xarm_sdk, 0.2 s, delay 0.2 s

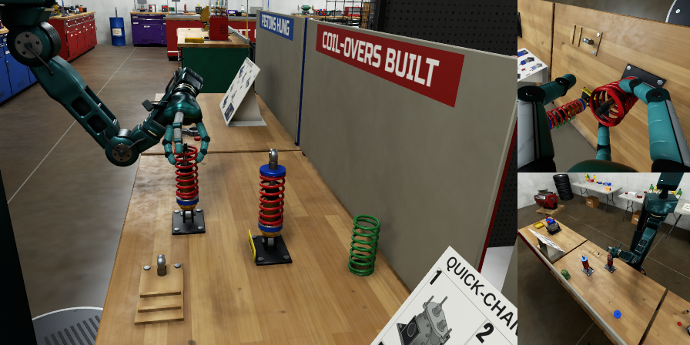R 300 -341 198, -31 -51 -80, 57 58 -59, 68, tips 0 -55 152, 31 18 155, -30 18 155. Base. Camera -209 -1233 566, 60 71 -38, 77 -64 3
arm.set_servo_cartesian([300.0, -340.8, 197.7, -143.8, 6.3, 140.0])
arm.set_gripper_position(390)
arm.move_thumb(0.0, -55.3, 152.5)
arm.move_index(31.2, 18.0, 154.6)
arm.move_middle(-30.4, 17.6, 154.6)
base.move(0.0, 0.0, 0.0)

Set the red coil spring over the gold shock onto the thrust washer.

arm.set_servo_cartesian([300.0, -340.9, 192.6, -143.9, 6.2, 140.0])
arm.set_gripper_position(304)
arm.move_thumb(0.0, -55.1, 152.5)
arm.move_index(21.7, 12.9, 152.0)
arm.move_middle(-22.4, 13.5, 152.7)
base.move(0.1, 0.0, 0.0)
